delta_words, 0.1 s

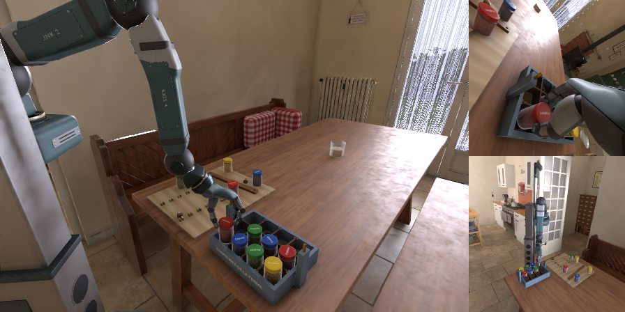R -34 457 580, 6 98 -19, 95 0 30, 39, tips 15 19 124, 24 73 126, 7 73 125. Base. Camera 1303, -1 39 92, 100 2 0

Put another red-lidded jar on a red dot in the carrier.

R down 19 tipaway 0 close 14t501513498i499492499m500495499 B500500500
